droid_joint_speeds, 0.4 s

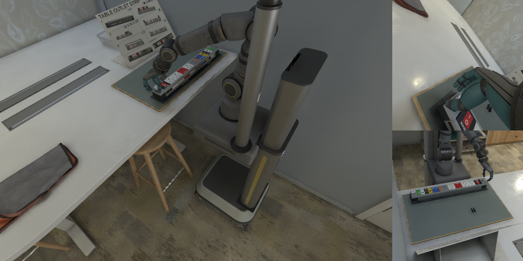R joints 6 -20 36 131 8 30 7, 364 201 1078, 0 0 -100, 94 34 0, 31, tips 13 17 105, 18 61 105, 3 61 105. Torso joints 585. Base. Camera -219 618 1607, 42 -48 -77, -80 -59 -6

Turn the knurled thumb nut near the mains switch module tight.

[-0.15, 0.01, -0.56, 0.09, 0.14, -0.01, -0.55, 0.62, -0.004, -0.003, 0.001, 0.000, 0.000, 0.000, 0.000, 0.000, 0.000, 0.000, 0.000, 0.001, 0.001]
